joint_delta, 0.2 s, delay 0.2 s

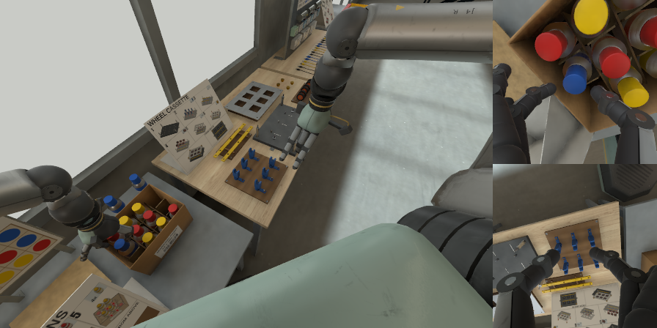R joints 134 60 -129 121 -80 18 25, 444 -338 375, 0 0 -100, -50 87 0, 37, tips 0 -28 145, 23 102 129, 0 26 147, -23 100 132. L joints 99 52 -125 115 -68 -7 -119, 427 315 170, -4 10 -99, 1 -99 -10, 44, tips 0 30 145, 23 -82 143, 0 -32 146, -23 -87 141. Torso joints 863. Base. Camera 126 -25 802, 57 -21 -79, -34 -94 0

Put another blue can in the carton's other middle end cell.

R499499500499500500500499t500500500i500500500m500500500r500503497 L516509539477456557679503t500502500i500481487m500500501r500485490 B500500500
